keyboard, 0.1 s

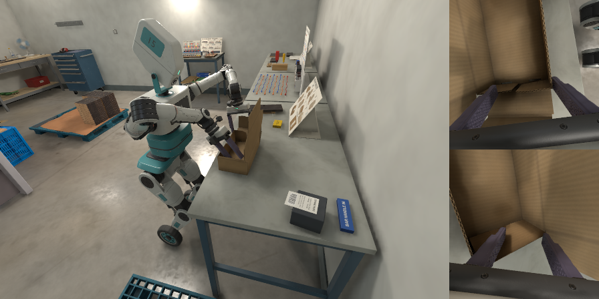R 16 612 816, 57 79 -24, 61 -59 -53, 75. L 70 621 1086, 14 97 -20, -92 20 34, 112. Base. Camera 699, -4 57 82, 100 6 0

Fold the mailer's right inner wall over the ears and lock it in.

R> x1 L> x1
